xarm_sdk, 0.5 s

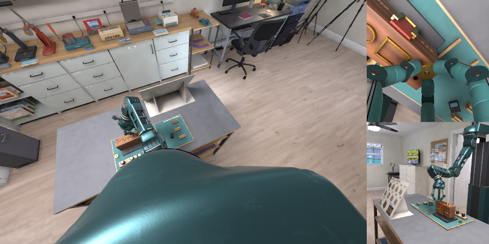R 522 147 138, 0 0 -100, 35 -94 0, 20, tips 0 -19 151, 15 8 151, -16 10 152. Base. Camera 93 -24 858, 46 -18 -87, -35 -94 0
arm.set_servo_cartesian([522.4, 147.3, 138.3, -180.0, 0.0, 20.6])
arm.set_gripper_position(113)
arm.move_thumb(0.0, -18.5, 151.3)
arm.move_index(14.6, 8.4, 151.0)
arm.move_middle(-16.5, 9.5, 151.6)
base.move(0.0, 0.0, 0.0)

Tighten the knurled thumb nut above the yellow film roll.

arm.set_servo_cartesian([522.0, 147.5, 138.1, -180.2, 0.3, -38.3])
arm.set_gripper_position(26)
arm.move_thumb(0.0, -13.1, 148.8)
arm.move_index(7.6, 4.9, 147.5)
arm.move_middle(-8.0, 4.5, 147.1)
